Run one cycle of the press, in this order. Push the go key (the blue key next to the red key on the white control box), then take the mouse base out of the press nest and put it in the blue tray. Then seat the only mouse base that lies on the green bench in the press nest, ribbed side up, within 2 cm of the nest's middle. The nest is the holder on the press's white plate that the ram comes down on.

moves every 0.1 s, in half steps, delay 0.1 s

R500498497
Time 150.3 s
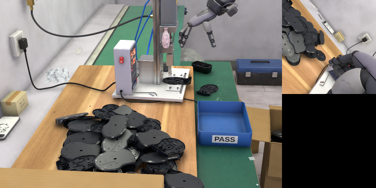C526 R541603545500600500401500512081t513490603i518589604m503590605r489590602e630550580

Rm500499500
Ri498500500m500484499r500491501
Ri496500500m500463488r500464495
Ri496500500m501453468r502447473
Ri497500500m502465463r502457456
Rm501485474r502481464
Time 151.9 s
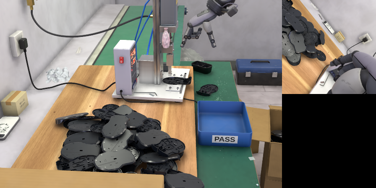C526 R541603545500600499401500512061t513489603i513589604m505537563r491534556e633537564

Re505464421
Re503472425
Re501478428
Re499484435
R500500500499502501500e498490451
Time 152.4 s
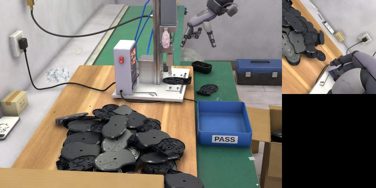C526 R541603545500600500401500512061t513489603i513589604m505537563r491534556e634531548

R497502503497506500500
R494506509493510502500
R490512513487516502500
R486518520482524504500
R483522526477532506500
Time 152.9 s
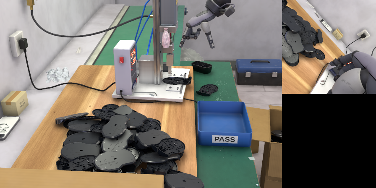C526 R540605547499600495402500519061t513489603i513589604m505537563r491534556e633531545

R481524529475536509500
R479526530473536510500
R479528530473536510500
R481528531475538512500
R481528531475538514500
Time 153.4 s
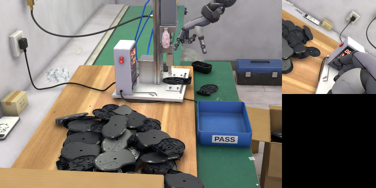C526 R535611554487596475411500546061t513489603i513589604m505537563r491534556e627533547

R482528530476538516500
R481530529478536517500
R482530530478538517500
R481530529479538519500
R481530529480538520500
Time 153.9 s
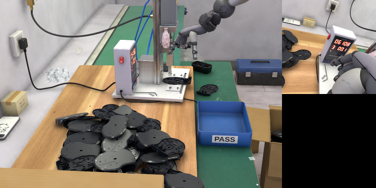C526 R530617560467588465428500569061t513489603i513589604m505537563r491534556e622536548

R478532529482538521500
R476534527483538523500
R475534529485538524500
R475536529486536526500
R472536529486536526500
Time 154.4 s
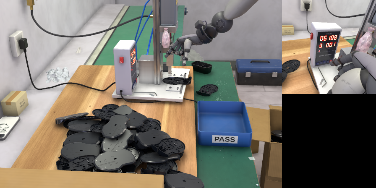C526 R524624567443576468450500587061t513489603i513589604m505537563r491534556e613541546

R471538527488538527500
R468540527490538527500
R465544527492538528500
R459546527493538527500
R458548529495538528500
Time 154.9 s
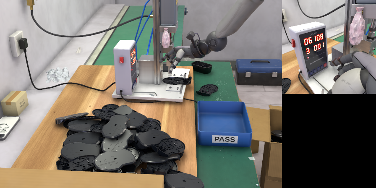C526 R516633574422560481477500597061t513489603i513589604m505537563r491534556e601552543

R459544525495534526500
R465540522497528523500
R475528514499522518500
R485520510500516511500
R493508504
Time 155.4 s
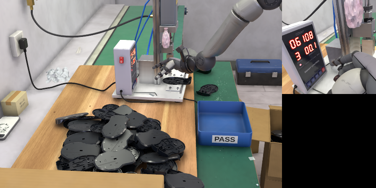C526 R508641580412547497497500600061t513489603i513589604m505537563r491534556e592566539

R497502500500504503500
hold
hold
R501498499
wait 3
R503496497
R503494497
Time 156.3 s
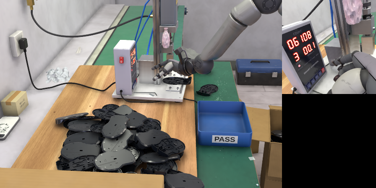C526 R508642580411546499499500600061t513489603i513589604m505537563r491534556e592567539

hold
hold
hold
R500502500500500497500
R496506501500500494500
R489516506501500487500e491518489
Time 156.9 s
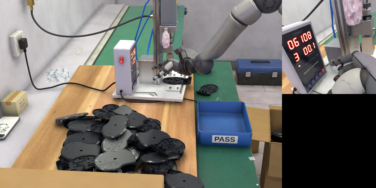C526 R508642580412547499499500600061t513489603i513589604m505537563r491534556e592567539

R480524509501500482500e487528482
R472536512501500473500
R468544513501500467500
R463546512502498466500e480562483
R462542508501496467500e483558512
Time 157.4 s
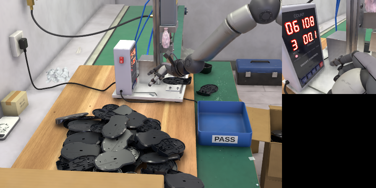C526 R502651583423563499499500600061t513489603i513589604m505537563r491534556e588576534

R460536506501496473500e491550547
R461532509500498477500e494554567
R465522510501500484500
R470510510500500492500
R477502506
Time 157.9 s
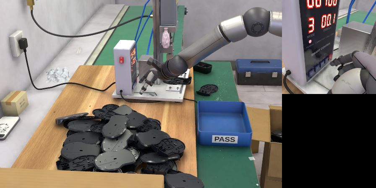C526 R494658585433574498498500600061t513489603i513589604m505537563r491534556e586588545

R482498502
R489496500
R494498500
R503498497
R513500496
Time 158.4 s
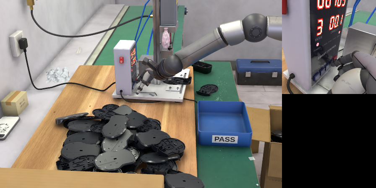C526 R492657586433574498498500600061t513489603i511589604m505537563r491534556e587591547

R528496491500498503500i502501500
R545490485500500506500
R551478485502500513500
R547468487500502520500e502460409
R539460491500502523500e505466429
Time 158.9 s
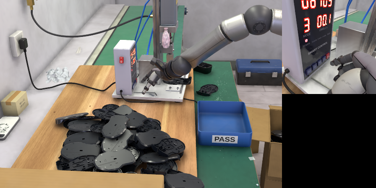C526 R499655584429570498497499600061t513489603i513590604m505537563r491534556e586582535

R538456492498504528500
R539448488498502534500
R535450481496500535500
R529454478498500531500
R522464483499500524500
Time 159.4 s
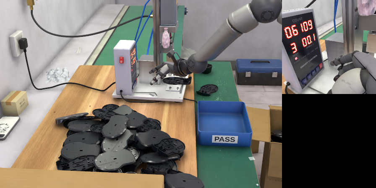C526 R506645581415552499499500600061t513489603i513590604m505537563r491534556e590570534

R514474489500500517500
R508484494
hold
hold
hold
R507500498500500497500t500505501i499494501
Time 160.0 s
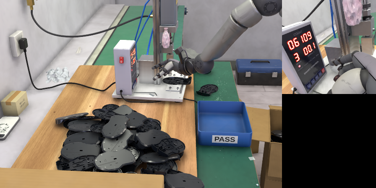C526 R508641580411546499499500600061t513489603i513590604m505537563r491534556e591567535

R513500498500502494500t500512501i499488501
R524502498501504487500t500513501i500488501
R534502497500506480500t500512500i500487500
R548508494500508472500t500512500i500487500e514474469
R559508494501510465500t500508500i500493500e517470469
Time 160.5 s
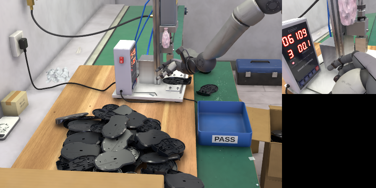C526 R513643580417555501502500600034t513506605i513570605m505537563r491534556e593564532

R566510495500510460500t501512499i501489499m500500499r500500499e518468473
R569512495499510458500t500501500i500497500r501500500e520468480
R569514495497510458500t500502500i500498500r500500501e521466495
R569514495495512456500t500510499i501489499r500500499e521466521
R567514506495512456500t502525494i503475493m500500497r500500498e520466545
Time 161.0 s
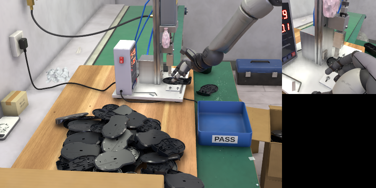C526 R528646579437578506510500600021t513516604i513561605m505537562r492534556e597557529

R565516519495512456500t499499500i499503500m500500501r500501500
R559520549495510456500t499491501i498512502m500500501r500500501
R550520577492510459500
R534518603494508466500t500494501
R523516611495506473500
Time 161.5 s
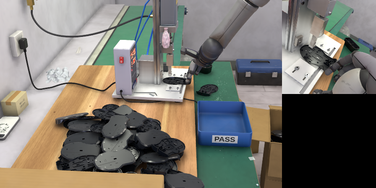C526 R541651591464593506518500598022t512515604i513563605m505537562r492534555e600555547

R513514605497504480500
R508510586498502484500
R505506561
R503502540500500494500
hold
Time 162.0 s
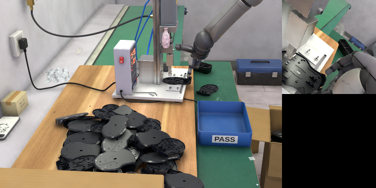C526 R543653608474596505520500598023t513514605i513564605m505537562r492534555e602560561

R502498507
hold
hold
R499504499
R494512497
R489524497
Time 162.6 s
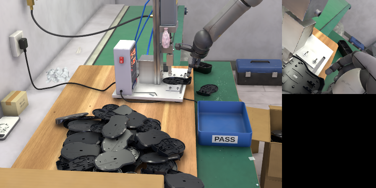C526 R543654610475597505520500598023t513514605i513564605m505537562r492534555e601562563

R486532497e479532493
R489534497
R493526499
hold
hold
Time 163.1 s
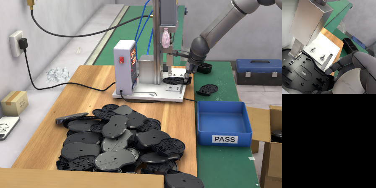C526 R540661610475597505520500598023t513514605i513564605m505537562r492534555e598567562

R501500499
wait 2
Rt500509500i500492500
Rt500513500i501488500
Rt500513500i501488500
Rt500504499i500497499
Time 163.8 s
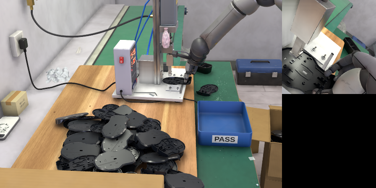C526 R540661610475597505520500598011t513522605i513555606m505537562r492534555e598567562

Rt500509498i501492498m500500499r500500499
Rt501514495i502486495m500500497r500500497
Rt501517494i503484494
Rm500500497
Rt500510497i501490497m500500497r500500498
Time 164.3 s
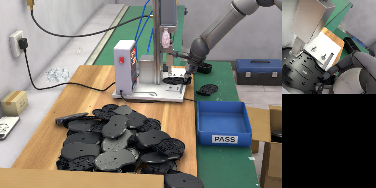C526 R540661610475597505520500598003t514528604i515550605m505537559r492534553e598567562

Rt500505499i499494499r500500498
R501494499i499494498m500500497r500500498
R503486497r500500498
R517478494m500500498r500500498
R539472491t501507498m500501498r500501498
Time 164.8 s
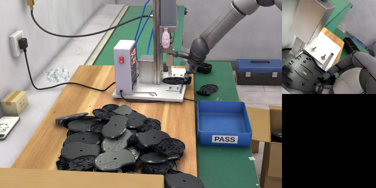C526 R541660610475597505520500598004t513527604i513550605m505537556r492534550e598567562

R565476482
R580480472500496500500
R586482452500490500500t501509498i501492498r500501499e519436443
R580478427500478500500t501510497i502491497m500500499e516436418
R569478403500470500500t501512496i502489496e514442399
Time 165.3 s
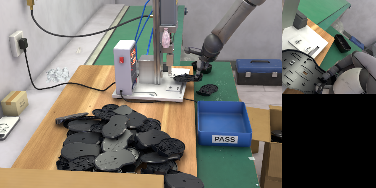C526 R555656604474597504516500599004t513527604i513550605m505538554r492535548e603553553

R557482385501462499500t501513495i502487495r500501499e523448408
R545488376500460497500t501515495i502486495e530456437
R534492374499456499500i503485494e536460468
R527496375499454499500t502515495e535466487
R521498372500454500500i502485494
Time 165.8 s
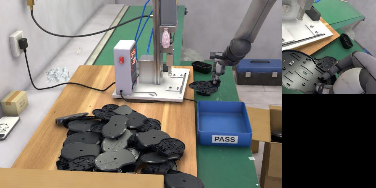C526 R565652579475597497487500599003t513528604i515550605m505538553r492536547e609543540

R517500374500454500500t502512496i500487495
R515500375500456500500t502507498i499492497
R513500387500458500500t502509497i501491497
R513500401500464500500t502511496i502489496
R510500423499472501500t501506498i501494498
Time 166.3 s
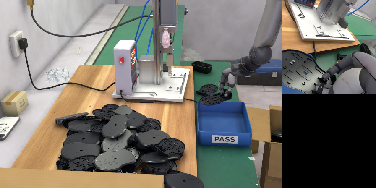C526 R568652555477597490458499591004t514527604i513550605m505538553r492536547e612540537

R506500448497480500500
R502500469
R501498484500494500500t500507498
R501498493500498500500
hold
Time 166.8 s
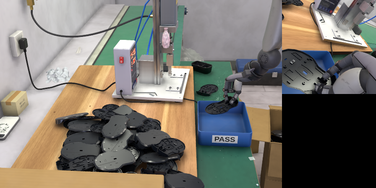C526 R570653543478597486445500584004t514527604i513550605m505538553r492536547e613540534

hold
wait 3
R499500499
hold
hold
hold
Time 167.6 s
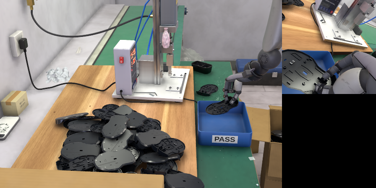C526 R569653543478597486445500583004t514527604i513550605m505538553r492536547e613540535

R500508500
R501520499500500503500
R500542500499500504500
R501560499497500506500
R500576500496498507500
